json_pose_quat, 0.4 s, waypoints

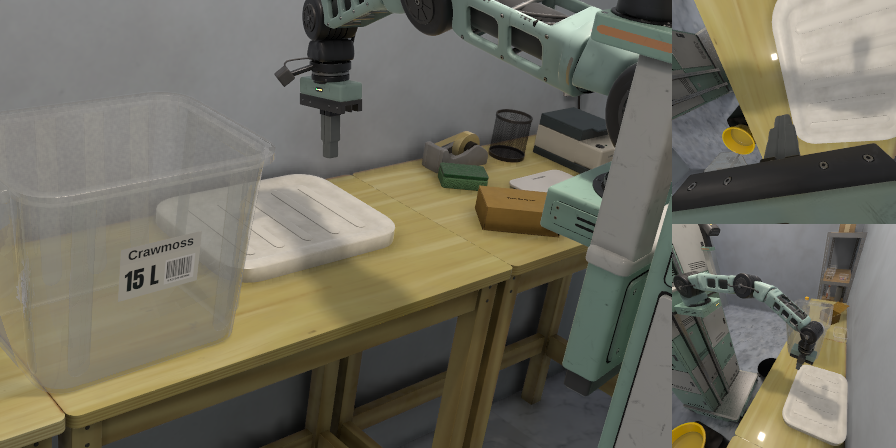R 856 -299 1100, -17 2 -98, 97 -14 -18, 0. Camera -140 855 1684, 58 -69 -43, -73 -68 12
{"arm": {"position": [0.856, -0.299, 1.100], "rotation": [0.066, -0.752, -0.653, 0.059], "gripper": 0.000}}

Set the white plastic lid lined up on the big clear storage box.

{"arm": {"position": [0.855, -0.299, 1.003]}}
